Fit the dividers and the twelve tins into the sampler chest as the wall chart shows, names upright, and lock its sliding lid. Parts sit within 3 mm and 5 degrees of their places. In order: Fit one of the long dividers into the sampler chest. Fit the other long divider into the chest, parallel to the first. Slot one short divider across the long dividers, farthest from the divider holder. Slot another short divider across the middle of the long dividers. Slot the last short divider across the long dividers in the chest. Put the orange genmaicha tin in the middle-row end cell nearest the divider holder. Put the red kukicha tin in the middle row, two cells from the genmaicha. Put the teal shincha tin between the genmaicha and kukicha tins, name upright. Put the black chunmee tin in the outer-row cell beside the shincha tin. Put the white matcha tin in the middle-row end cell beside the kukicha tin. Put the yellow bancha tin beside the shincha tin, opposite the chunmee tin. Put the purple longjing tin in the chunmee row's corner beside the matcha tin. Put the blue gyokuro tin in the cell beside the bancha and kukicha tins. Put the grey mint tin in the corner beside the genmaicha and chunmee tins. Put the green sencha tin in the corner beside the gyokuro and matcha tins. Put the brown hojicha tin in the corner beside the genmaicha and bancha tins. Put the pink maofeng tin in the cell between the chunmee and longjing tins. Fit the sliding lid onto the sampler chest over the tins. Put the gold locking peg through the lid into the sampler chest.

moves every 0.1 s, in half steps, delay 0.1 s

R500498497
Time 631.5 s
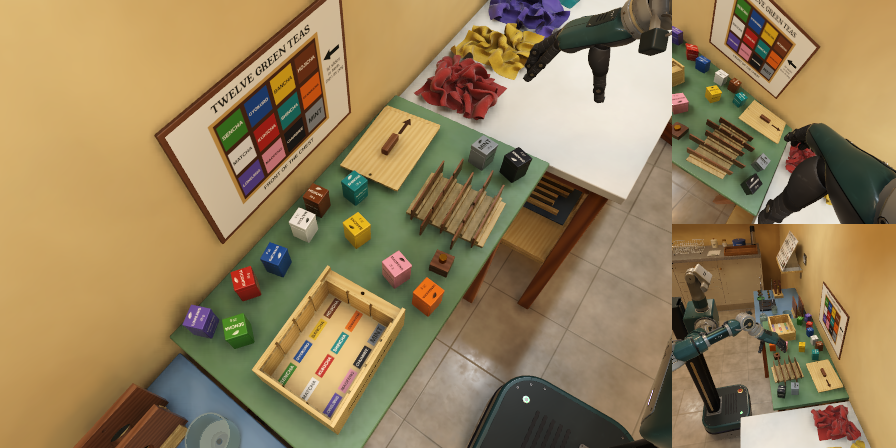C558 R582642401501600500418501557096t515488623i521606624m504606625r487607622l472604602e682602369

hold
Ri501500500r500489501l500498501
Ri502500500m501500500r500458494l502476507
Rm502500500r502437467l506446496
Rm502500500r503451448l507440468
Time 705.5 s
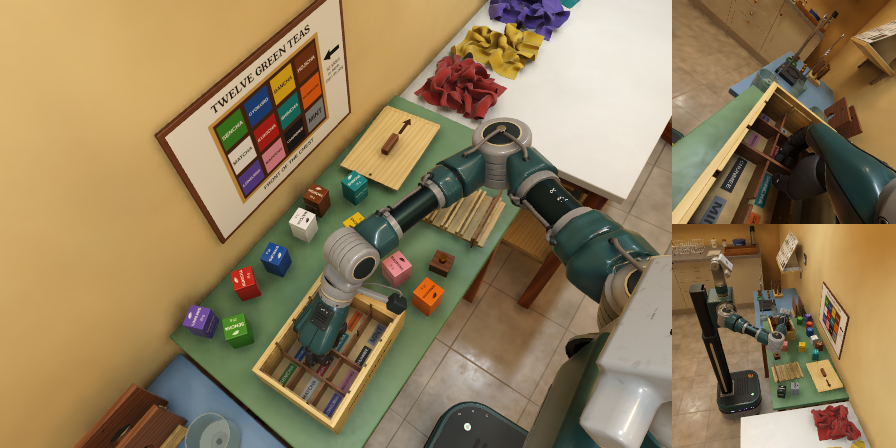C558 R476711311499600501441500419013t515533625i524561626m507561626r490541564l479539559e556658379

R501424496r500499501e499462507
R504410498t500499500i500501500m500501499r500499501e503458508
R509420502500502500500e509464508
R522448517499510499500m500501500e533470514
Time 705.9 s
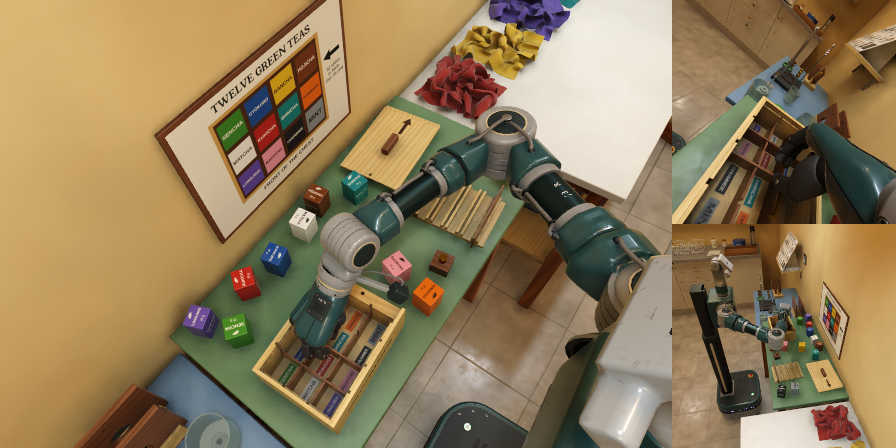C558 R477699311499600501441500419013t515533624i524561625m507561625r490540566l478539559e555651380

R544474534499522499500
R570492557500536500500
R594500575500548500500
R608502589500556500500
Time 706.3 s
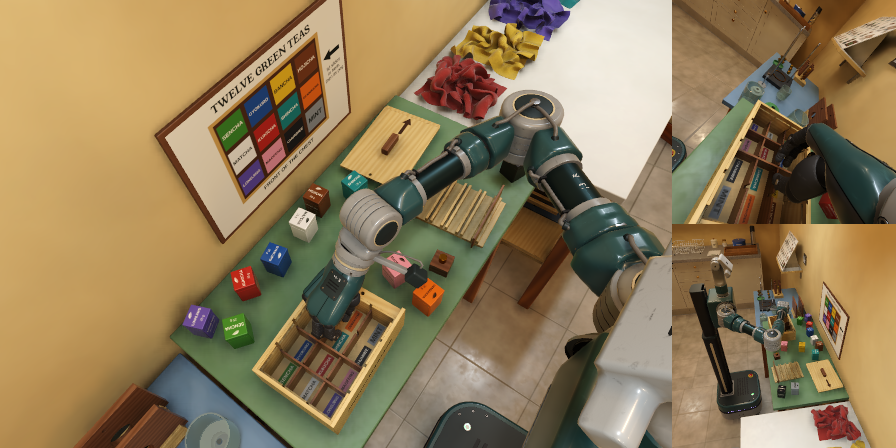C558 R485692318499600500430499428015t515532624i524561625m507562625r490540566l478539560e568647383

R614502594500560497500
R614500594500562497500
R614500594501562499500
R616500595501560499500
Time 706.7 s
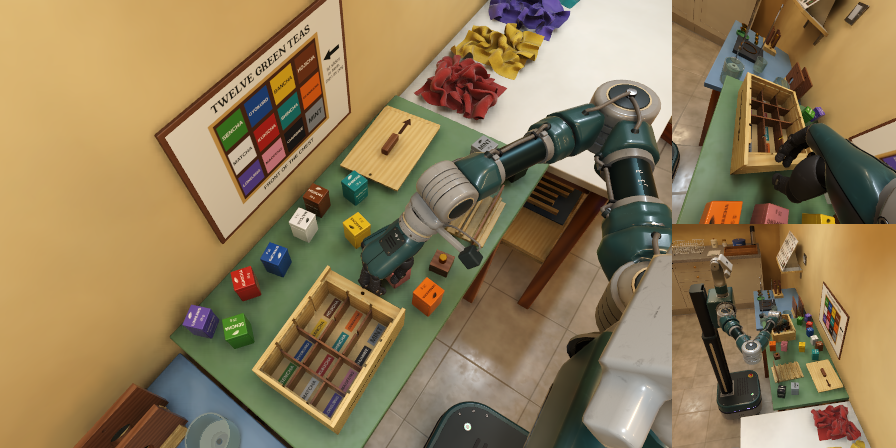C558 R507692337499600500407499462015t515532624i524561625m507562625r490540566l478539560e604644381

R617500597501560499500
R616500595499560499500e647472395
R616498595500560500500e625480387
R614506594500560500500
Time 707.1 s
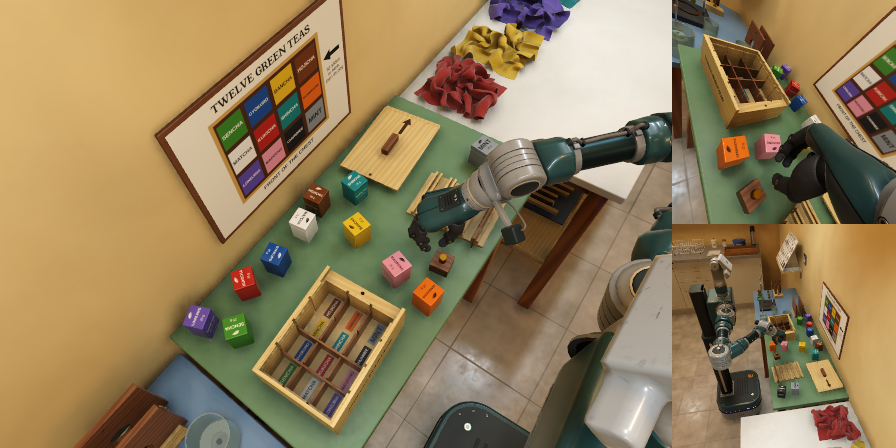C558 R530692357499600500400499504015t515532624i524561625m507562625r490540566l478539560e636638364

R614520594500560497500
R603538583500554497500
R585556570501544499500e529490446
R558558549501532499500e519498469
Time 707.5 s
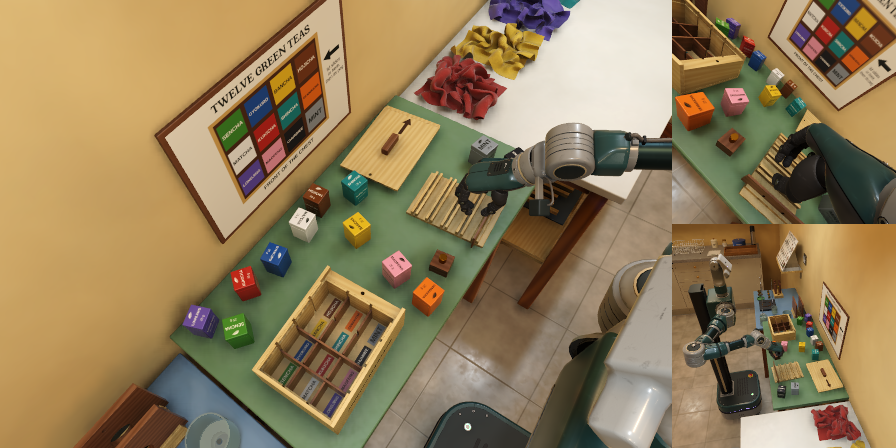C558 R553695375499600499410500543015t515532624i524561625m507562625r490540566l478539560e653634343

R531544528501518499500
R512522511501508499500
hold
R499500499
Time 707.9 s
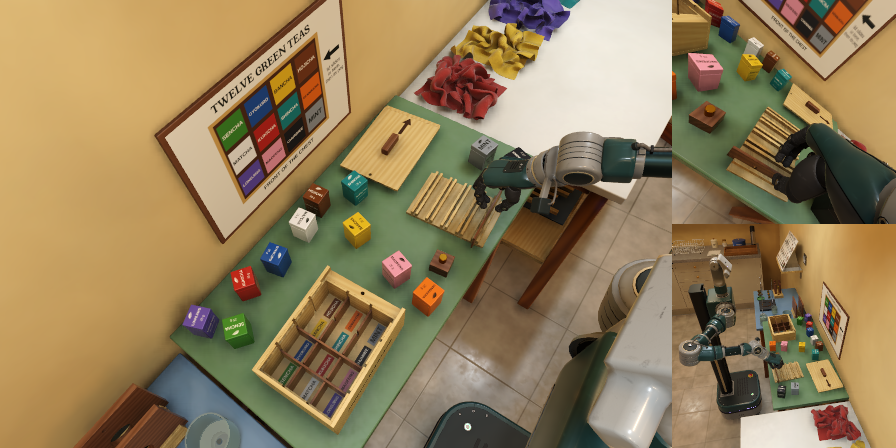C558 R561704382500600500418500557015t515532624i524561625m507562625r490540566l478539560e656634340

hold
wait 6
R497500500
hold
hold
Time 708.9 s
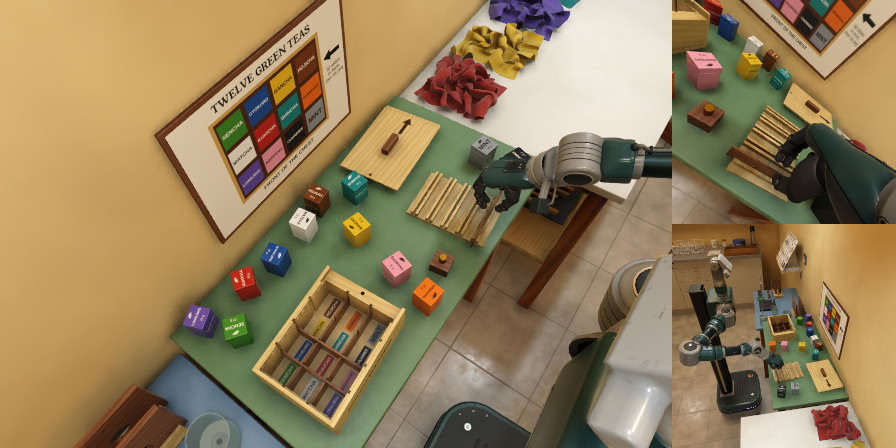C558 R561705383500600500418500557015t515532624i524561625m507562625r490540566l478539560e655634340

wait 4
R497504497
R497512497
R497528497
R499538499t500502500i500498500m500497500
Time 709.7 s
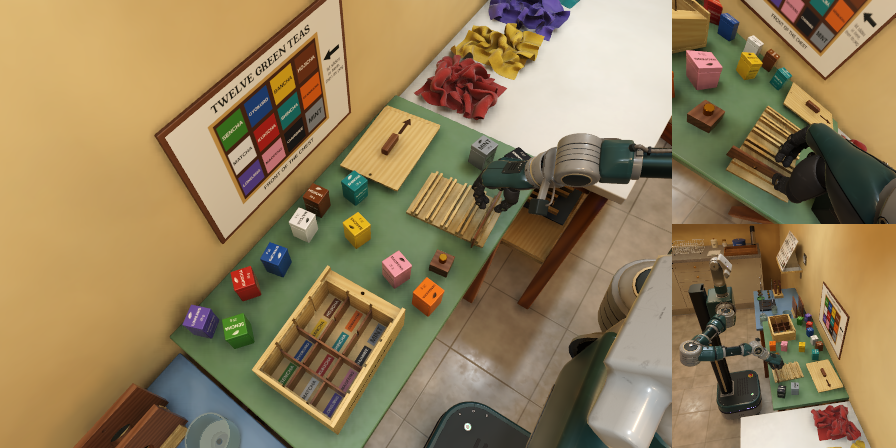C558 R561706383500600500418500557015t515532624i524561625m507562625r490540566l478539560e655634340

R499534499t500505500i500496500m500495500
R500520497i500496500m500495500
R500508497t500504500i500496500m500495500
Rt500504500i500496500m500495500
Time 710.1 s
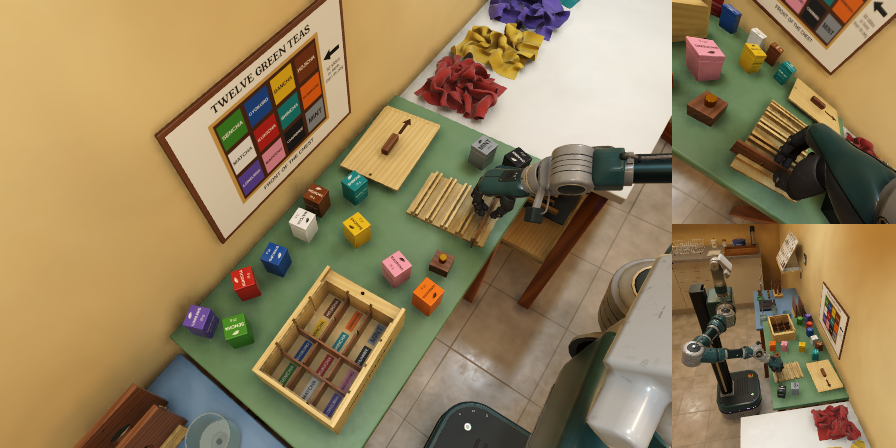C558 R561712383500600500418500557007t515536624i524558625m507558625r490540566l478539560e654635342

Rt500504500i500496500m500494500
Rt500499500i500495500m499499500
Rt500502499i500499500m499498499
Rt501506498m499497498r500500498l501500498
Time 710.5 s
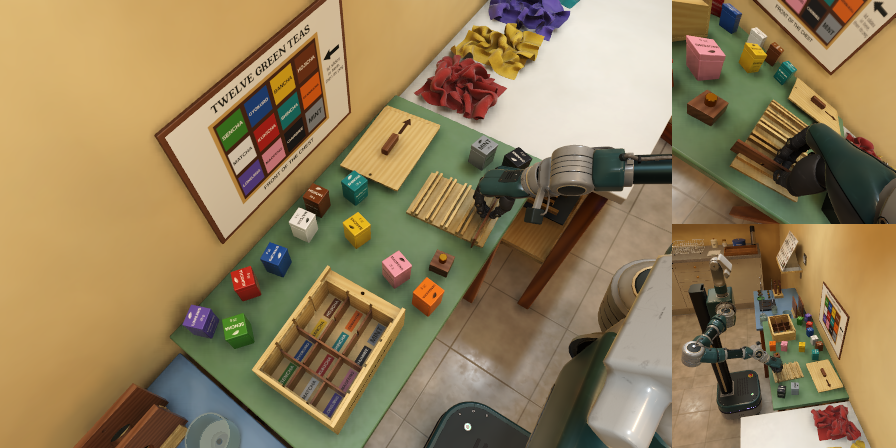C558 R561712383500600500418500557002t515537625i524554626m507554626r490540566l478539560e654635342

Rr500500497
Ri499499499r500500497l501500497
Rr500501498
Rr500501498l500501498
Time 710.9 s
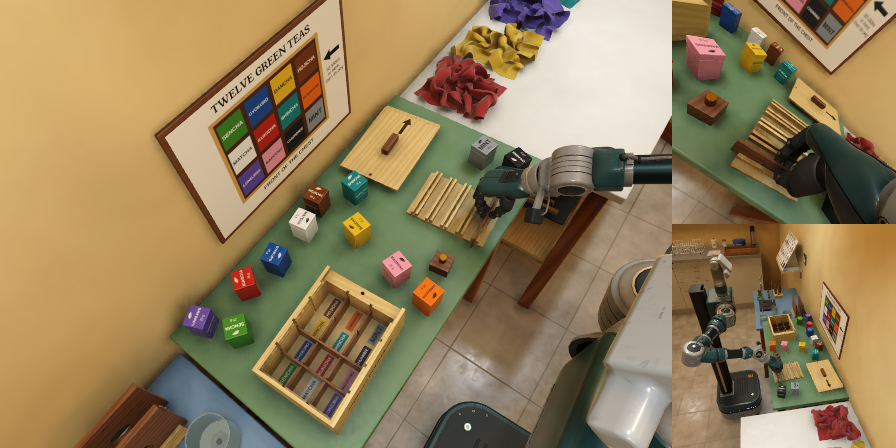C558 R561712383500600500418500557001t515538624i523554625m506554626r490540563l479539557e654635342

Rr500501498
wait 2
R499490499
R497472497
R497438495e509496481
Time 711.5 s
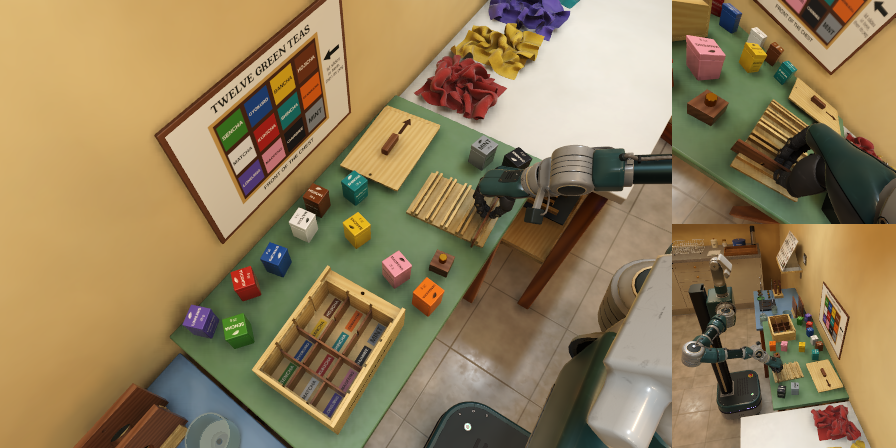C558 R561712383500600500418500557001t515538624i523554625m506554626r490541561l479540555e654634342

R492410491500496500500e513496477
R476404479500486500500
R454418464500474500500
R425450443500458500500t499505499
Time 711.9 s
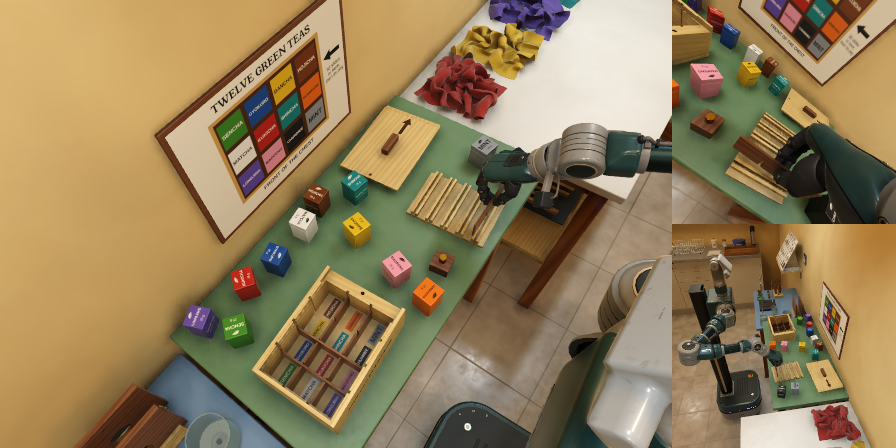C558 R559696381500600500416500554001t515538624i523555625m506554626r490541561l479540555e656633339

R402478426500446500500
R387496413500438500500e430522596
R381500408500434500500e407530607
R378500405500432500500
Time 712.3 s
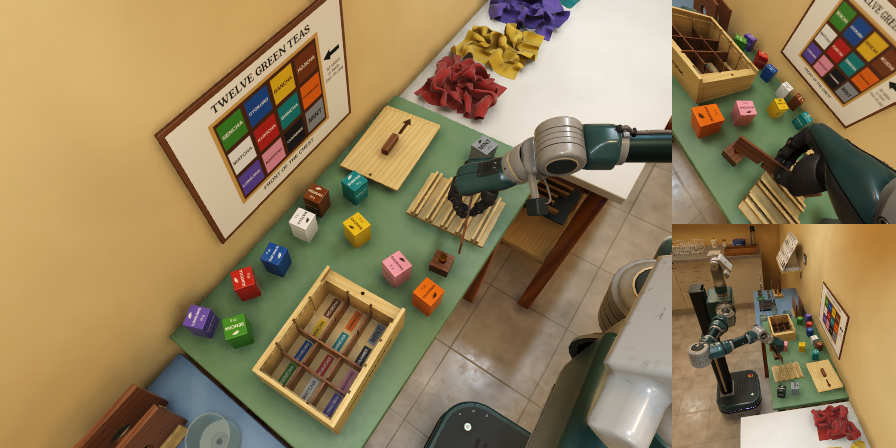C558 R542690368500600501403500522001t514539625i523555625m506554626r490541561l479540555e647635353

R378500405499432501500
R380500403497432500500
R380500403499432501500
R380498403500432500500
